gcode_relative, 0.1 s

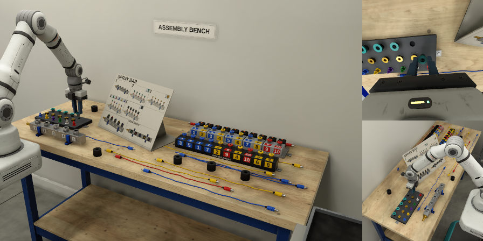R 588 98 75, 0 0 -100, -1 -100 0, 24. Base. Camera -716 -1198 741, 82 43 -38, 47 -88 1

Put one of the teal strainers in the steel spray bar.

G91 G1 X-17.6 Y-14.0 Z4.5 A0.0 B0.0 C0.0 S18.2
